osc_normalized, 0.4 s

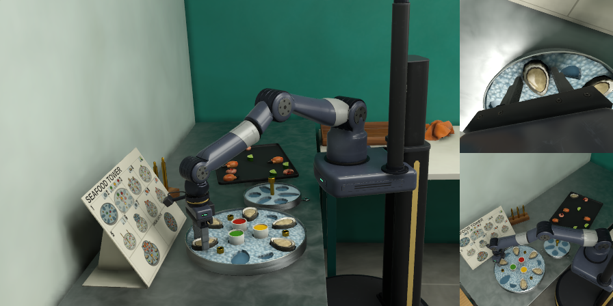R 612 375 48, 0 0 -100, 30 -95 0, 61. Base. Camera 588 1719 761, -6 -95 -32, -99 8 -7

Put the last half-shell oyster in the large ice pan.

[-0.043, -0.318, 0.125, 0.000, 0.000, 0.000, -0.11, 0.000, 0.000, 0.000]
